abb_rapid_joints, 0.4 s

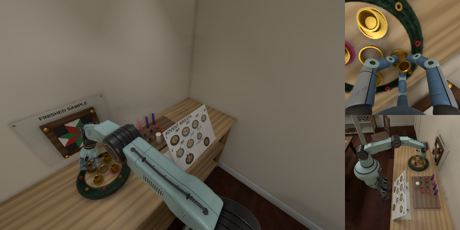R joints -8 68 45 19 61 -30, 679 178 79, 1 30 -95, 88 46 16, 23, tips 0 -19 146, 17 9 146, -18 10 146. Torso joints 315. Base. Camera 30 148 782, 56 -57 -60, -71 -70 0
MoveAbsJ [-8.4,67.6,44.7,19.2,61.1,-29.5], vmax, fine, tool0;
g_MoveTo 22.7;
Set_thumb [0.0,-18.7,146.1];
Set_index [16.5,8.5,146.0];
Set_middle [-18.0,10.3,146.3];
Set_torso [314.9];
Set_base [0.0,0.0,0.0];

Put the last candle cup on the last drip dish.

MoveAbsJ [-8.4,68.0,44.6,19.3,60.8,-29.6], vmax, fine, tool0;
g_MoveTo 8.1;
Set_thumb [-1.0,-1.7,138.1];
Set_index [1.1,1.7,138.8];
Set_middle [4.2,-5.8,130.5];
Set_base [0.0,-0.1,0.0];
